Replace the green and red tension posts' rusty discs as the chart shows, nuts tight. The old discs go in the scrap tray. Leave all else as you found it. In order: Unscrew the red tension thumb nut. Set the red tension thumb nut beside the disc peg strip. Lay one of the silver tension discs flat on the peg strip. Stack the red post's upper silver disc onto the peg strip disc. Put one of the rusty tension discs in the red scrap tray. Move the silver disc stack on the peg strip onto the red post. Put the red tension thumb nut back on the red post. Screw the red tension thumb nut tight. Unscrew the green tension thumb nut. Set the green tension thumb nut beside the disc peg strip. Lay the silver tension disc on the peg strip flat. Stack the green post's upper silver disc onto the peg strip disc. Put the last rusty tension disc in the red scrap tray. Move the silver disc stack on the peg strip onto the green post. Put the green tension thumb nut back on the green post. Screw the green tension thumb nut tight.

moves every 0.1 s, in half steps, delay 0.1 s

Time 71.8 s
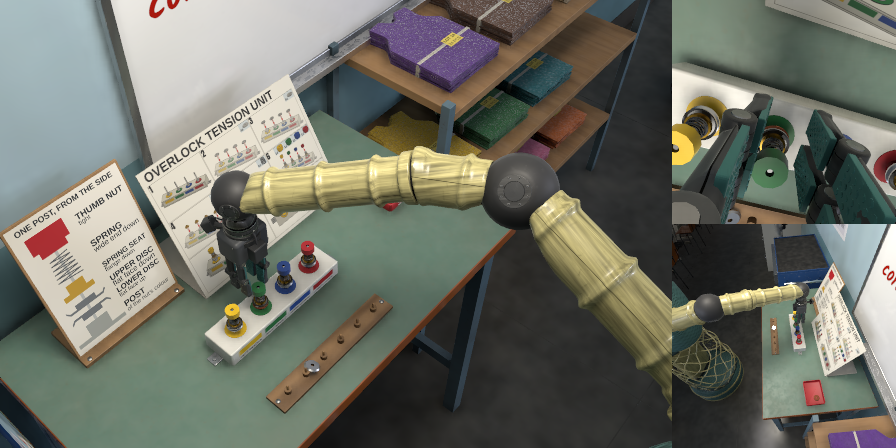C548 R458796478500600500567500574031e570705449

R555496459
R551498459e543458509
R526498470
R501498484
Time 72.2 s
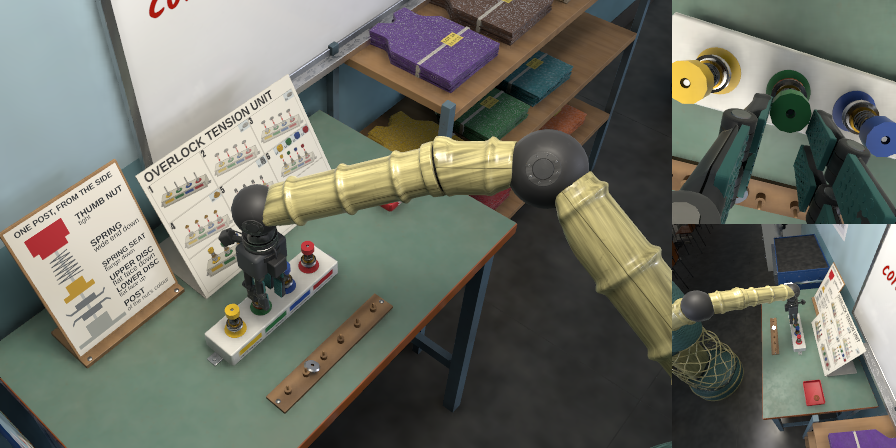C548 R468796469499600501567500574030e579695451

R474498509
R457500531
R448500540
R454502540
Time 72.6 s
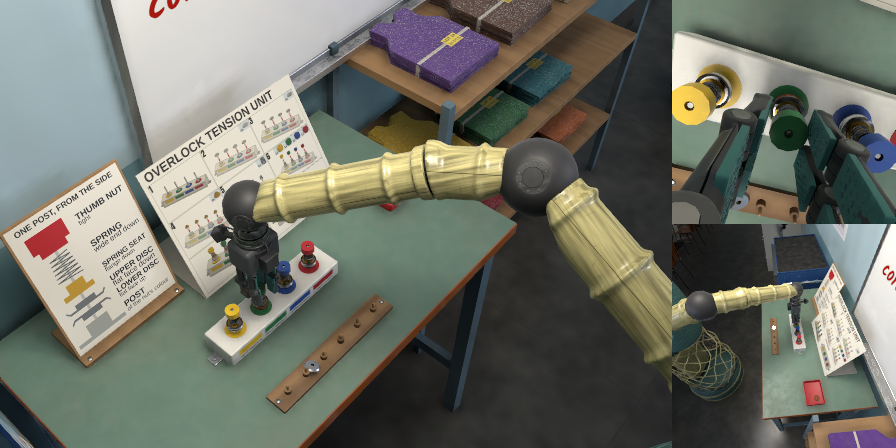C548 R462795473500600500567500574030e575698449

R476502530
R501500517
R528498492e529482515
R546498468
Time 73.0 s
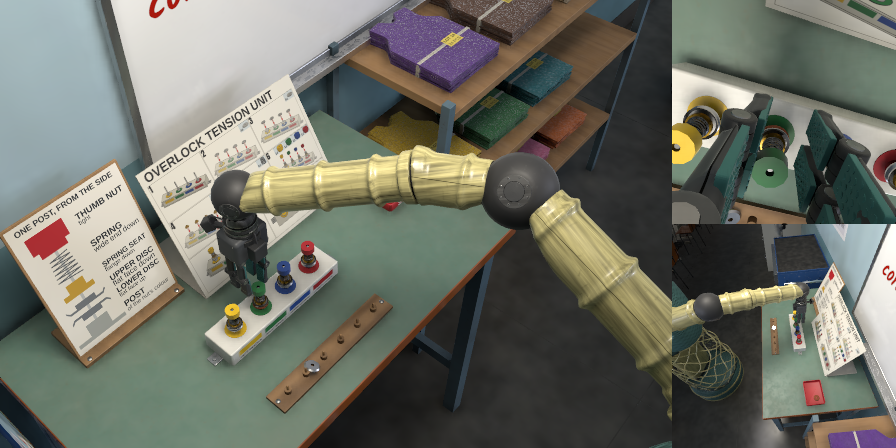C548 R458796478500600500567500574031e570705448

R554498460
R551498459
R529498469
R503498484
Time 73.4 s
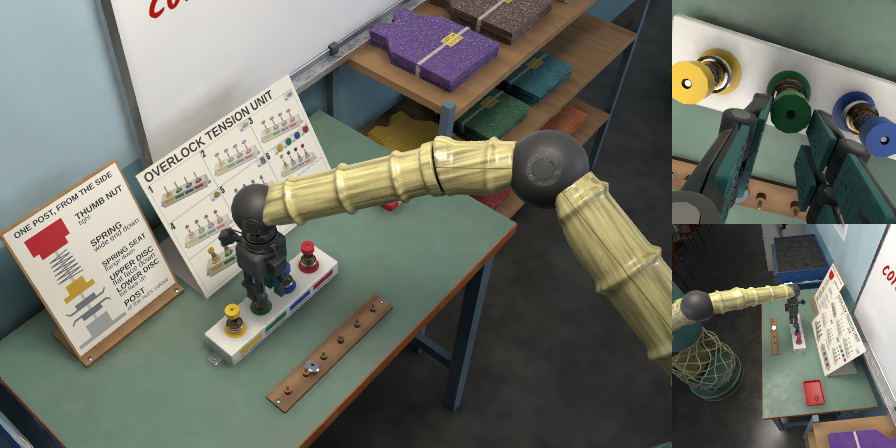C548 R468795469499600500567500574030e579695450

R474500509
R455502530e463544497
R448500540
R453502542
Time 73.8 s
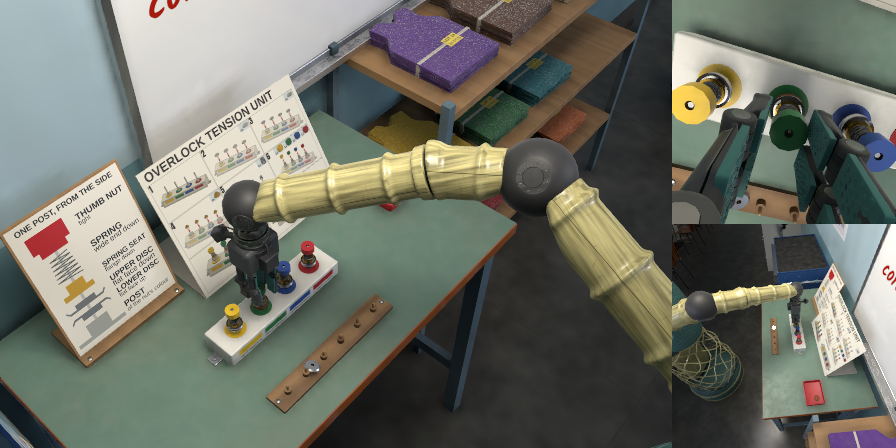C548 R462795473500600500567500574030e575698449

R476500530
R502500515
R528498492
R546498468
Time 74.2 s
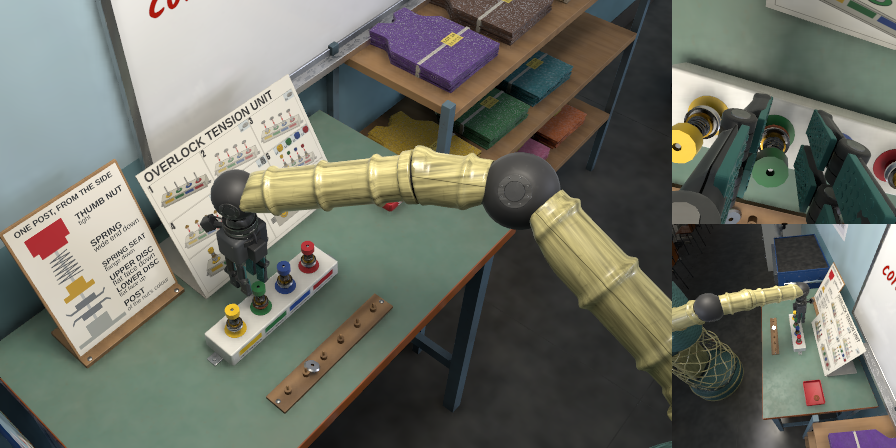C548 R458795478500600500567500574031e570705449

R555498459e550452514
R552498460
R528498471
R500498485
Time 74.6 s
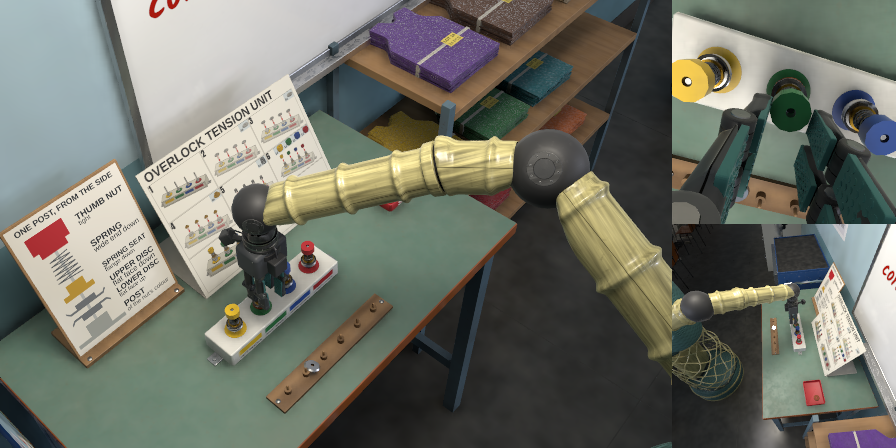C548 R468795469499600500567500574030e579695451

R472498508
R457500531
R448500540
R452502540
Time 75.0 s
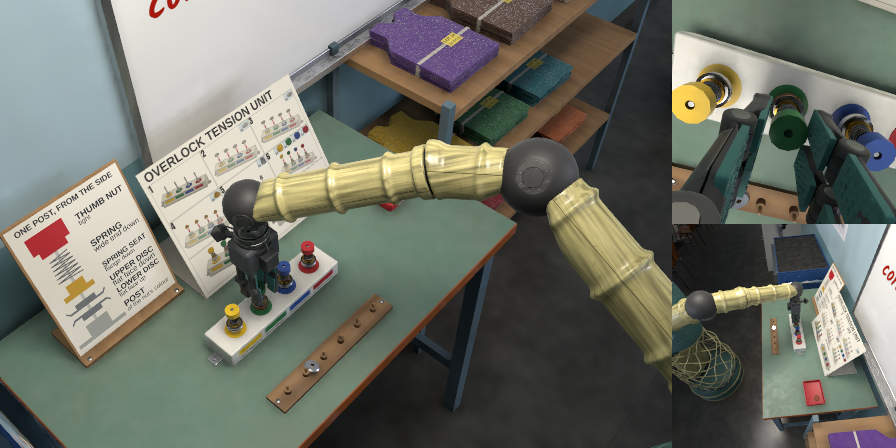C548 R462795473500600500567500574030e575698449

R476502530
R502500515e505510512
R524498489
R536498465
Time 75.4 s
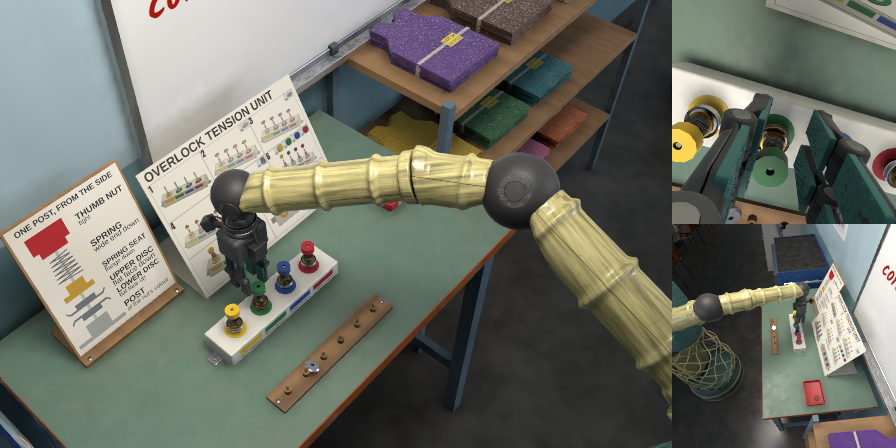C548 R458795478500600500567500574031e570705449

R528498471
R512498489
hold
hold
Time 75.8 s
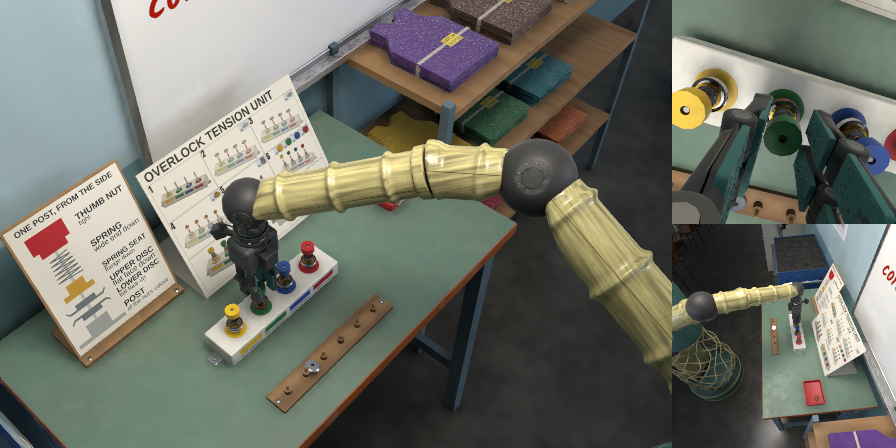C548 R463795474500600500567500574030e575699450

R475498513
R456498528
R468502528
R500502515
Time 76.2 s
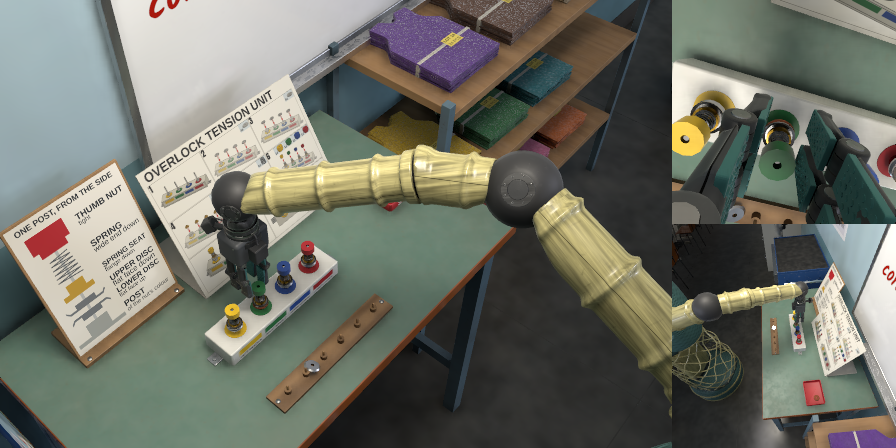C548 R457795478500600500567500574030e570704448

R530498491
R546496468e543460516
R555496458
R550498459
